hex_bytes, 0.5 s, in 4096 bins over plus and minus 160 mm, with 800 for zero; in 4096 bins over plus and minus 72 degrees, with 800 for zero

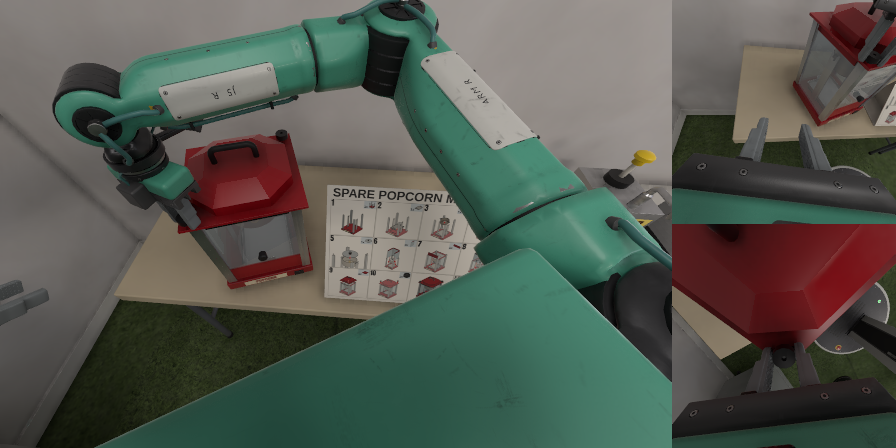R -267 376 285, 0 100 -1, 91 -1 -40, 27. L -469 386 150, 22 57 79, 96 0 -27, 40. Base. Head -24 54. Camera 674, 0 81 59, 100 0 0

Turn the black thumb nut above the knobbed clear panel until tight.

7F580478580580A80AA35800800800800800800A2C800800800800800
